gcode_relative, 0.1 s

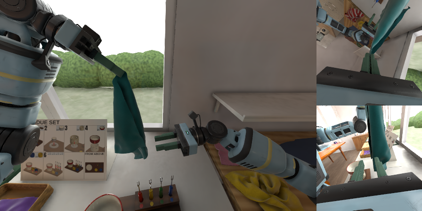R 463 -1 275, -13 98 -12, 99 13 0, 31. L 494 109 517, 5 -78 -63, 90 31 -31, 2. Base. Head 0 29. Camera 193 0 576, 88 0 -48, 0 -100 0

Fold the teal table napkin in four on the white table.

T1 G91 G1 X-2.8 Y7.7 Z-1.3
T2 G91 G1 X0.0 Y0.0 Z0.0 A0.0 B0.0 C0.0 S0.0
